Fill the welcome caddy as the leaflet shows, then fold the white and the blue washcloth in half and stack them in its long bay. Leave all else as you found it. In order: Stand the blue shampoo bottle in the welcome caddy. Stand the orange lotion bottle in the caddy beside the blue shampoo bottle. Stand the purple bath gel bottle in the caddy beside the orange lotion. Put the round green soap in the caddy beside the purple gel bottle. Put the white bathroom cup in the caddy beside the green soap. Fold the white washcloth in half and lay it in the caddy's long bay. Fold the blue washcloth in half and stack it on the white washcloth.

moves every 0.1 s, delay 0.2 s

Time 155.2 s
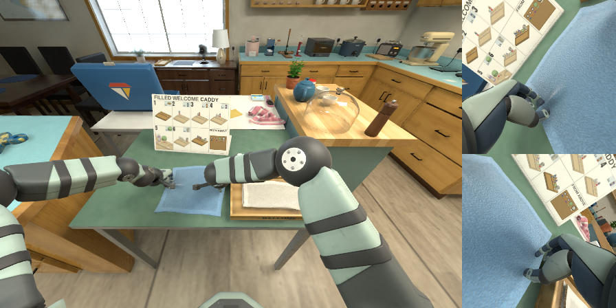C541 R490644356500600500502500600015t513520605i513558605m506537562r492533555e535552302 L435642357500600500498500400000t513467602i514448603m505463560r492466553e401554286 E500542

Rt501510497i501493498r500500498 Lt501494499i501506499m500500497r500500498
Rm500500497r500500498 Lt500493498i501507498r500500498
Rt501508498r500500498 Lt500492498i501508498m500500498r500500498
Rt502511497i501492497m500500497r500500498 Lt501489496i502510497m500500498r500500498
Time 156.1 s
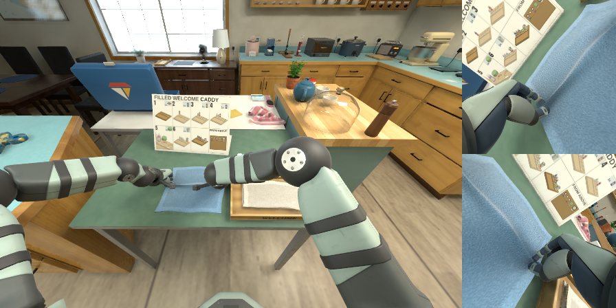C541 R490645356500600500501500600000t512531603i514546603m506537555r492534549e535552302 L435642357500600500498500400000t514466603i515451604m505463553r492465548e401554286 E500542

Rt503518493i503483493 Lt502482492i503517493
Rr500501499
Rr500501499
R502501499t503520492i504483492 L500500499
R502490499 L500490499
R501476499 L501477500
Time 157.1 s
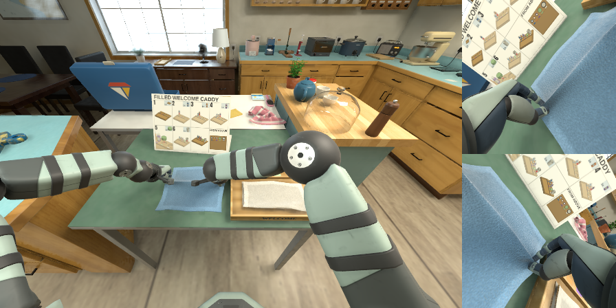C542 R490636355500600500501500600000t512531604i514546604m506538553r492536547e536546299 L436634357500600500498500400000t513465603i514451604m506462553r492464547e401549282 E500542

R501450501 L501452503
R500451502 L501453503e507484492
R500453503 L502455504e508486495
R500458504 L502460505t500481491i500519491e510487498
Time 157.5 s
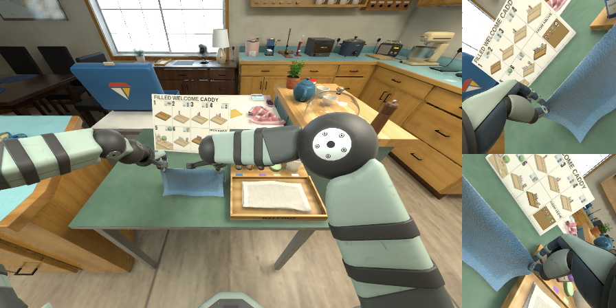C541 R490615356500600500502500600000t512531604i514545604m506538553r492536547e538535293 L436614358500600500498500400000t515465603i516451605m506462553r492464547e402540277 E500542

R501469506 L501470507500500501500e511490501
R501481507 L501482507
R501491505 L501492505
hold
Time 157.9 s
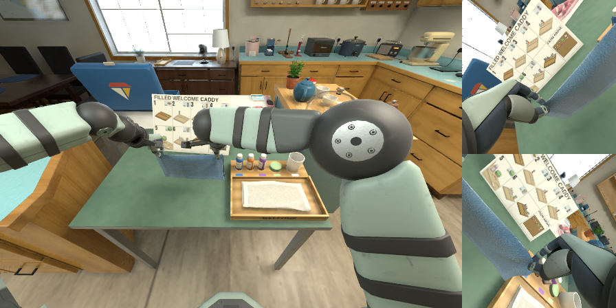C541 R490598359500600500502500600000t512531604i514545604m506538553r492536547e538530288 L436598360500600500498500400000t514465603i515451605m506462553r492464547e406535275 E500542

hold
hold
hold
hold
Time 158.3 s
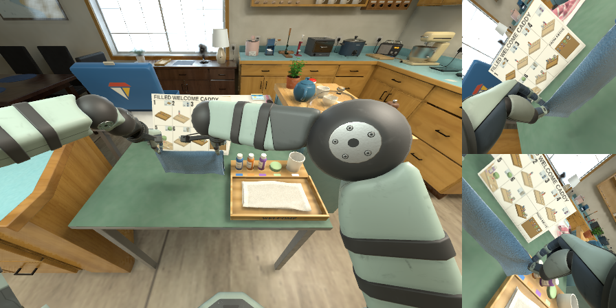C541 R490596360501600500502500600000t512531604i514545604m506538553r492536547e537530287 L436596361499600500498500400000t514465603i514451604m506462553r492464547e407534275 E500542

R501500499
hold
hold
hold
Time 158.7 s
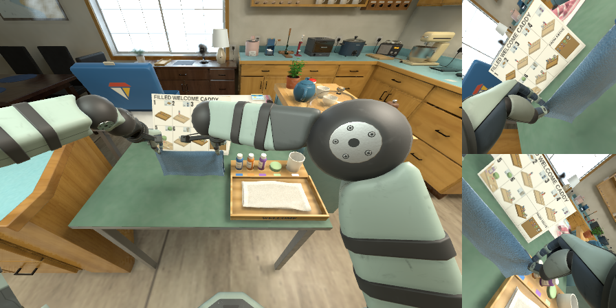C541 R490596360501600500502500600000t512531604i514545604m506538553r492536547e537530288 L436596361499600500498500400000t514465603i514451604m506462553r492464547e407534276 E500542

hold
hold
hold
hold
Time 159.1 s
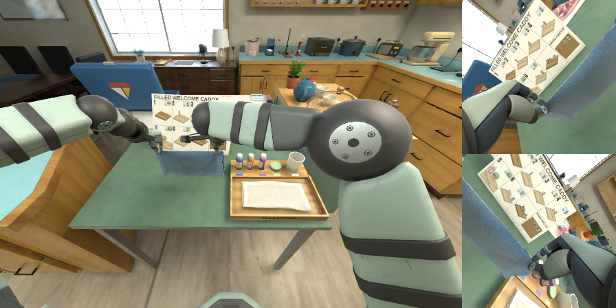C541 R490596360500600500502500600000t512531604i514545604m506538553r492536547e537530288 L436596361499600500498500400000t514465603i514451604m506462553r492464547e407534276 E500542

hold
hold
hold
hold
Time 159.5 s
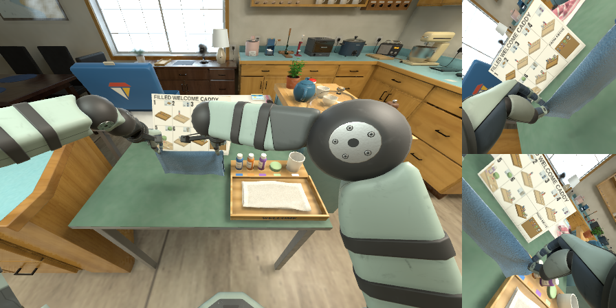C541 R490596360501600500502500600000t512531604i514545604m506538553r492536547e537530288 L436596361499600500498500400000t514465603i514451604m506462553r492464547e407534276 E500542

hold
hold
hold
hold
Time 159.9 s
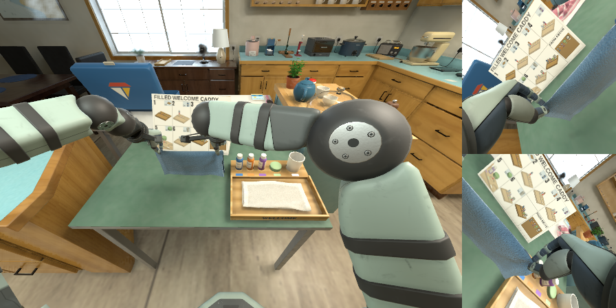C541 R490596360501600500502500600000t512531604i514545604m506538553r492536547e537530288 L436596361499600500498500400000t514465603i514451604m506462553r492464547e407534276 E500542

hold
hold
hold
hold
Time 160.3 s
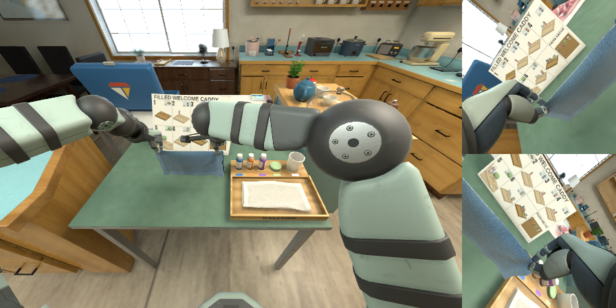C541 R490596360501600500502500600000t512531604i514545604m506538553r492536547e537530288 L436596361499600500498500400000t514465603i514451604m506462553r492464547e407534276 E500542

R516499499 L516499499
R533499499500500501500 L533499499
R549499500 L549499500
R556500500 L556498500
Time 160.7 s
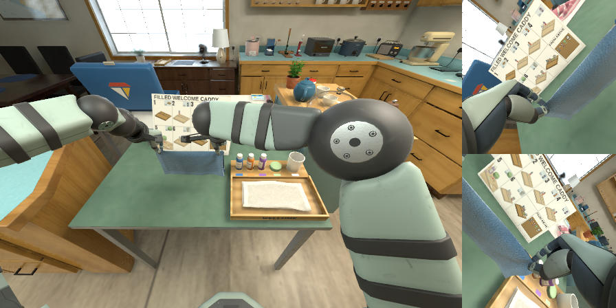C541 R492596360501600500502500600000t512531604i514545604m506538553r492536547e540529288 L438596362500600500498500400000t514465603i514451604m506462553r492464547e409534276 E500542

R557500501500499500500e547497499 L557500500
R556500501e548500498 L556500500
R556501500 L556500500500499499500
R556501500500499500500 L557500500
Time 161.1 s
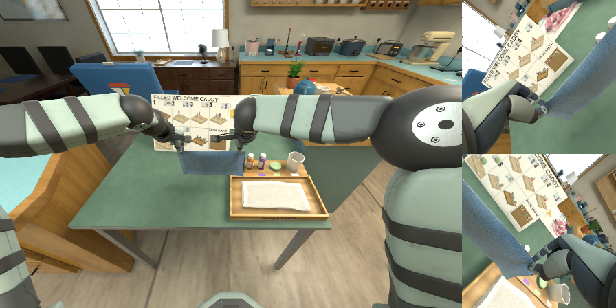C541 R512596361500600500502500600000t512531604i514545604m506538553r492536547e557526287 L459596362499600500498500400000t514465603i514451604m506462553r492464547e420530283 E500542

R557501501 L558500500501499500500
R557501501 L557500500e547506514
R555502501 L556501500
R555502501500499500500 L556503500
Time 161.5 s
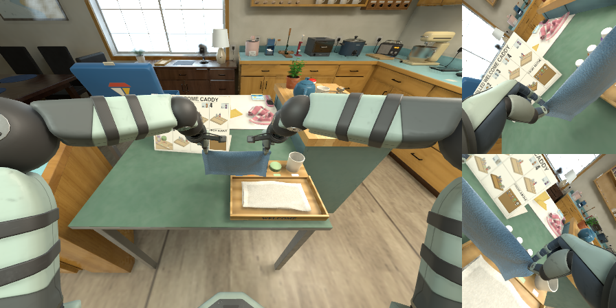C541 R536597362500600500501500600000t512531604i514545604m506538553r492536547e577526283 L482597362500600500499500400000t514465603i514451604m506462553r492464547e438529289 E500542

R554503502 L555504500
R552504502 L553505500500499499500
R543506502500499501500 L543507501
R531510501 L531509501
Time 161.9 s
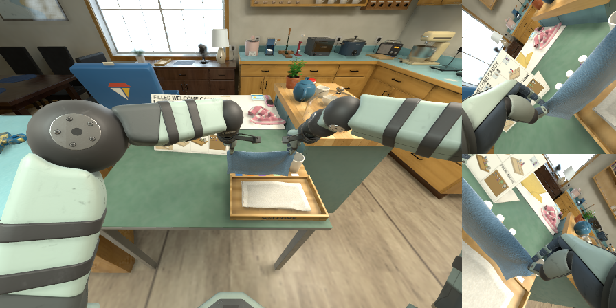C541 R560598363500600500500500600000t512531604i514545604m506538553r492536547e591530278 L506598363499600500499500400000t513465603i514451604m506462553r492464547e458532292 E500542

R515517499 L515516499501500500500
R503523495 L503523494
R498526487 L498527487
R498526480e514513497 L498527480
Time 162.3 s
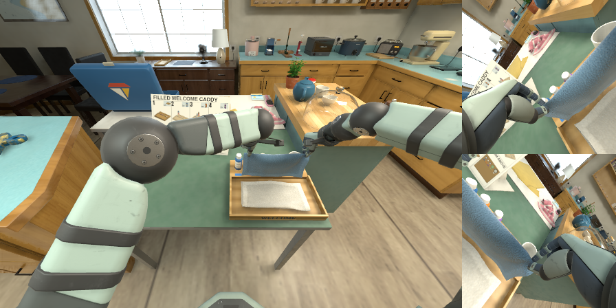C541 R574603363499600500500500600000t512531604i514545604m506538553r492536547e598534275 L520602363500600500500500400000t513465603i514451604m506462553r492464547e471538293 E500542

R499525475 L499525475
R500525473 L500524472
R499523473 L499523472
R498523473 L498523473
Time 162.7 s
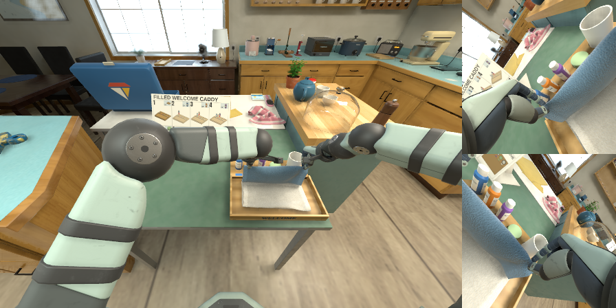C541 R574614356499600500500500600000t512531604i514545604m506538553r492536547e604539273 L520614356500600500500500400000t513465603i514451604m506462553r492464547e469539294 E500542

R498523473 L498523473
R499523473 L499523472e502508505
R499523473 L500523472
R499522473 L499522473
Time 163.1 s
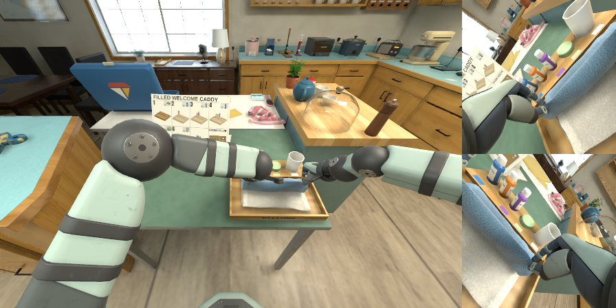C541 R574625345499600500500500600000t512531604i514545604m506538553r492536547e610542270 L520624346500600500500500400000t513465603i514451604m506462553r492464547e469540295 E500542

R499519477 L499519476
R499514483 L499514482
R499508490 L499508489
R499503496
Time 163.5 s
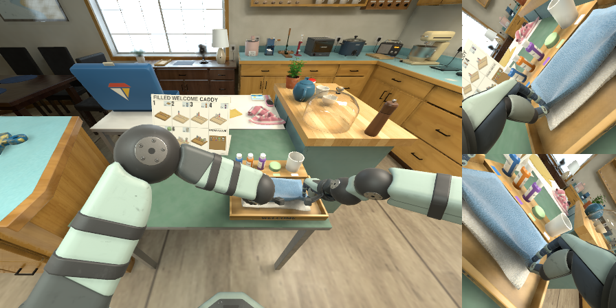C541 R574634335499600500500500600000t512531604i514545604m506538553r492536547e614547267 L520633335500600500500500400000t513465603i514451604m506462553r492464547e470543297 E500542

hold
hold
R499498499
hold
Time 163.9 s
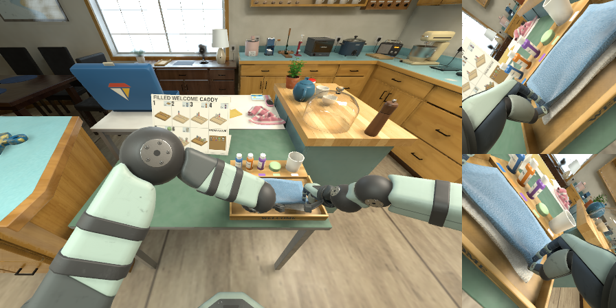C541 R574636333499600500500500600000t512531604i514545604m506538553r492536547e615549267 L520636333500600500500500400000t513465603i514451604m506462553r492464547e472544297 E500542

L498499499
hold
hold
hold
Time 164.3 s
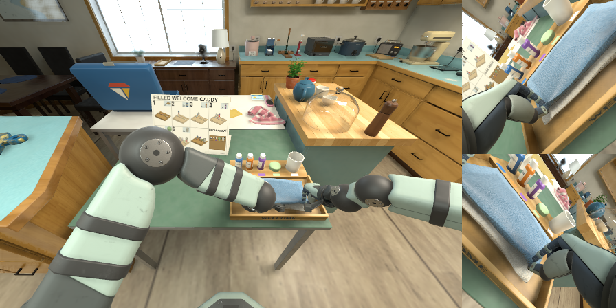C541 R574636333499600500500500600000t512531604i514545604m506538553r492536547e615549267 L520635333500600500500500400000t513465603i514451604m506462553r492464547e471544297 E500542

Rt502519492i503484492m500500501r500500501 Lt501484493i502517493
Rt501508497i501495497m500498503r500499504 Lt500496497i500507497m500500503r500501503
Rt500495500i499508500m500499505r500498506 Lt500509500i500496500m500502505r500502507
Rt500490501i498512501m500499505r500499505 Lt500514501i500492501m500501505r500501506
Rt500489501i498512501r500499505 Lt500514501i499490501r500501505
Ri499508501 Lt500509501i499493501m500500502r500500503
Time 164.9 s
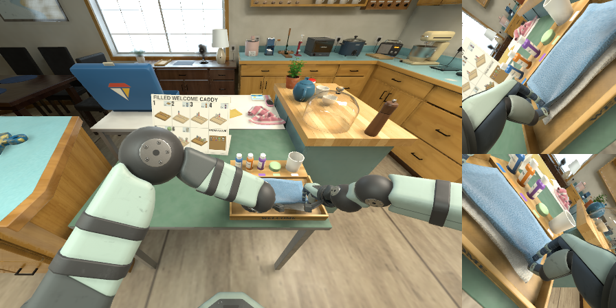C541 R574636333499600499500501600002t512529604i514549604m506537556r492534551e615549266 L520635333500600500500500400000t513469603i513450604m506464557r492466552e471544297 E500542

Rt500498500i500502500m499500502 Lt500503500i500498500m500500502
Rr500500501
Ri500499500m500500502 Li500501500m500500502
Rm500500502
Lm500500502
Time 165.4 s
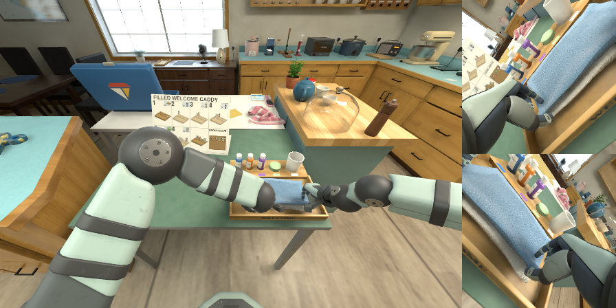C541 R574636333499600499500501600014t513521604i513558605m505536560r492534555e615549267 L520635333500600500500500400014t513479604i513442605m506464560r492466556e471544297 E500542

Rm500500502
hold
hold
hold
R498499499
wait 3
R499487498 L499487499
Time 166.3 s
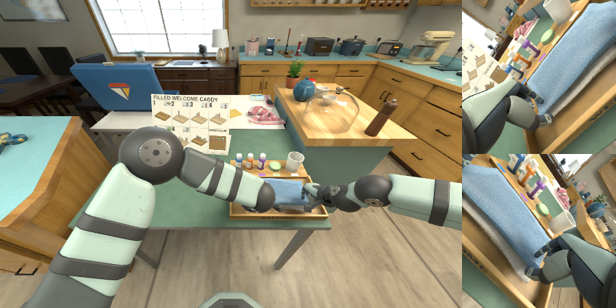C541 R573636333499600499500501600014t513521604i513558605m505536562r492534555e615548267 L520635333500600500500500400014t513479604i513442605m506464562r492466556e471544297 E500542

R500473498t500498500i500502500e501492489 L498473499t500502500i500497500
R502460495501500499500t500494500i500505500e502489482 L495461497t500506500i500494500
R505455492t500491500i500509500e504491476 L492456494t500509500i500491500
R511453489t500489500i500510500e510502473 L488453491t500511500i500489500
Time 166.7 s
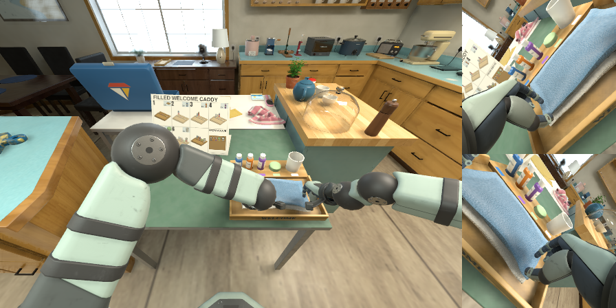C541 R573631332499600499500501600014t513521604i513558605m505536562r492534555e615547264 L519630332500600500500500400014t513480604i513442605m506464562r492466556e470541295 E500542

R515453487t500489500i500511500e516516474 L484453488t500512500i500489500
R517456486t500488500i500511500e515520480 L483456487t500512500i500489500
R515461487500500499500t500489500i500511500e510516487 L484462487t500511500i500490500
R511470490t500492500e506511493 L486471490i500493500
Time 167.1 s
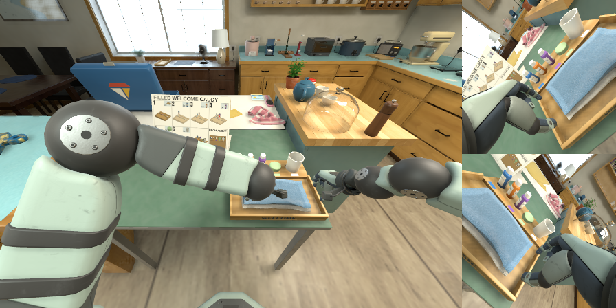C541 R578612329499600500500500600031t512510605i513569605m505536562r492534555e620548253 L515612330500600500500500400032t513491604i513430605m506464562r492466556e461529289 E500542

R507480493 L490480493
R503490497 L494490497
R501496499
hold
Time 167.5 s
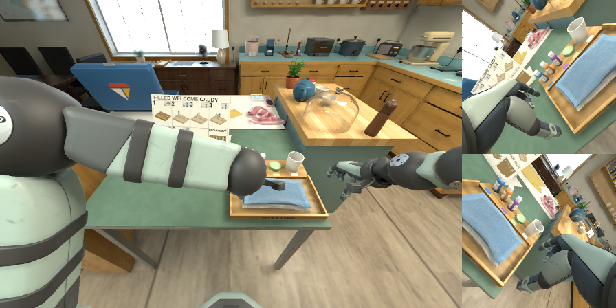C541 R583599325500600500500500600047t512499605i512580605m505536562r492534555e623553249 L510599326500600500500500400048t513502604i513420605m506464562r492466556e453523283 E500542

hold
hold
L499500498
hold
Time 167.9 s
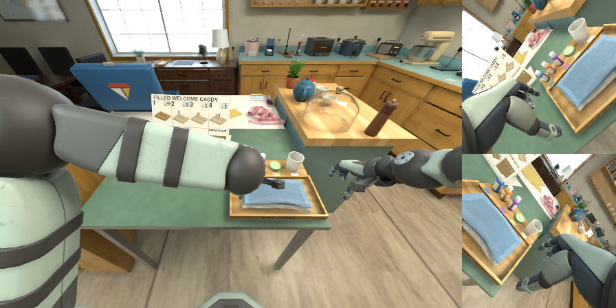C541 R583599325500600500500500600048t512498605i512580605m505536562r492534555e623553249 L509598325500600500500500400048t513502604i513419605m506464562r492466556e453522283 E500542

hold
hold
hold
hold
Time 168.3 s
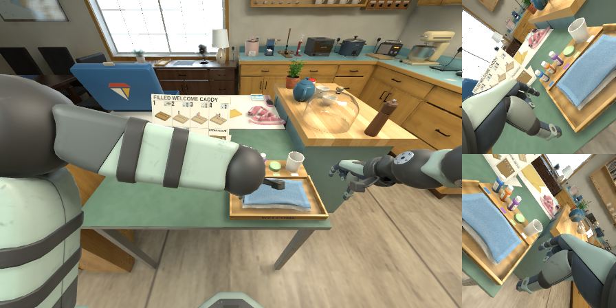C541 R583599325500600500500500600048t512498605i512580605m505536562r492534555e623553249 L509599325500600500500500400048t513502604i513419605m506464562r492466556e453522283 E500542

hold
hold
hold
hold
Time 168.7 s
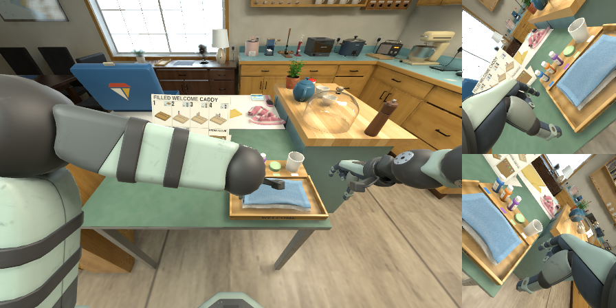C541 R583599325500600500500500600048t512498605i512580605m505536562r492534555e623553249 L509599325500600500500500400048t513502604i513419605m506464562r492466556e453522283 E500542

done
